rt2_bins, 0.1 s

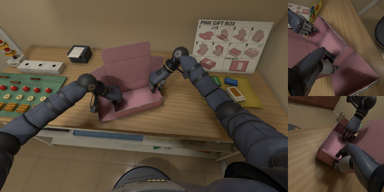R 535 -138 58, -2 1 -100, -18 98 1, 2, tips 15 35 125, 15 62 126, 6 43 68, -10 40 66, -22 39 59. L 509 98 27, 20 21 -96, -11 98 19, 0, tips 12 -47 123, 21 -49 123, 3 -57 125, -12 -54 122, -27 -52 109. Base. Head -8 54. Camera 118 -11 602, 58 -8 -81, -14 -99 0

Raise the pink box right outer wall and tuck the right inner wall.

0 128 128 128 128 128 128 254 130 136 123 130 120 123 128 128 126 128 128 128 128 128 128 128 128 128 128 128 128 254 128 128 128 128 128 128 128 128 128 128 128 128 128 128 128 128 128 128 128 128
